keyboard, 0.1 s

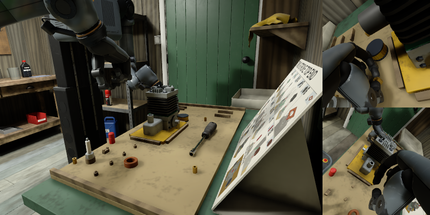R -131 85 510, 0 100 0, 49 0 87, 0, tips 17 34 107, 25 58 109, 6 44 75, -13 40 67. L 25 281 862, 0 100 0, -98 0 22, 0, tips 17 -34 107, 25 -56 108, 6 -44 72, -13 -40 64. Base. Camera 301, -1 26 96, 100 5 0

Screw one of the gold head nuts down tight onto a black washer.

L> middle 0 0 -1 ring 0 0 -1
